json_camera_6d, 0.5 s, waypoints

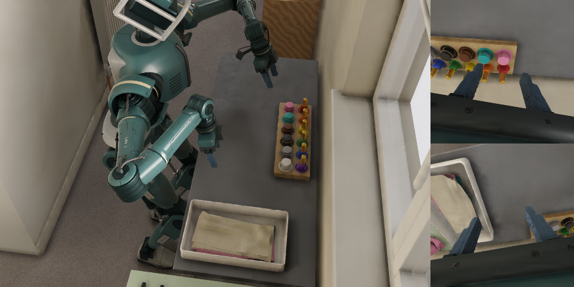R 0 33 1573, 21 67 72, 10 -74 66, 72. L 212 -242 1866, 36 71 61, 33 -71 63, 61. Base. Camera 1399, 0 -67 -75
{"right": {"position": [0.000, 0.033, 1.573], "rotation": [-0.974, 0.066, 0.218, 0.098, -0.743, 0.662], "gripper": 0.072}, "left": {"position": [0.212, -0.242, 1.866], "rotation": [-0.875, 0.021, 0.485, 0.330, -0.706, 0.626], "gripper": 0.061}, "base": [0.000, 0.000, 0.000]}

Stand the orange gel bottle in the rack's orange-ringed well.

{"right": {"position": [-0.002, 0.029, 1.569], "rotation": [-0.973, 0.067, 0.219, 0.098, -0.742, 0.663], "gripper": 0.110}, "left": {"position": [0.152, -0.298, 1.892], "rotation": [-0.917, -0.023, 0.398, 0.293, -0.716, 0.633], "gripper": 0.110}, "base": [0.000, 0.000, 0.000]}
